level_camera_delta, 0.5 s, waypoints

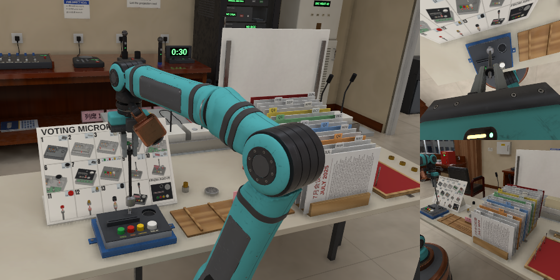R -201 489 1109, 1 100 0, 91 -1 40, 18. Base. Camera 737, 2 37 93, 100 -7 0

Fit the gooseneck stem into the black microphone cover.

R500506500500500501482 B500500500
